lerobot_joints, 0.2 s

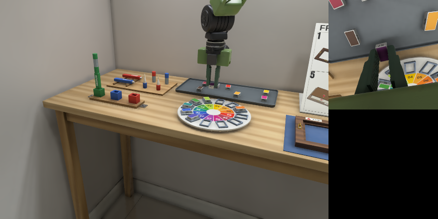R joints -4 53 82 0 44 39, 995 65 38, 0 0 -100, -58 -82 0, 18. Torso joints 621. Base. Camera 136 429 361, 89 -19 -41, -21 -98 0
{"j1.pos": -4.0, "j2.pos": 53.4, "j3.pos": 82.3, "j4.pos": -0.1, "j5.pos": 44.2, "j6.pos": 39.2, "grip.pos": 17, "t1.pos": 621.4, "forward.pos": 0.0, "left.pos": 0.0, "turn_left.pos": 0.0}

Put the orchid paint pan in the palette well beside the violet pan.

{"j1.pos": -5.6, "j2.pos": 50.1, "j3.pos": 89.8, "j4.pos": -0.1, "j5.pos": 40.0, "j6.pos": 41.3, "grip.pos": 12, "t1.pos": 621.3, "forward.pos": 0.1, "left.pos": -0.1, "turn_left.pos": 0.0}
